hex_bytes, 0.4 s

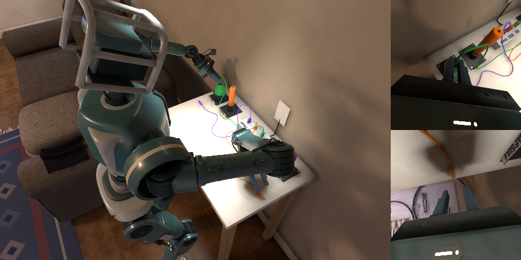R 241 929 515, 38 70 -61, 85 -1 53, 34. L 105 868 1102, 69 70 -18, -27 2 -96, 10. Base. Camera 995, -2 75 66, 100 2 0

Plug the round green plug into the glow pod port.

800800800800800800B167B1800855800800800FFF800800800
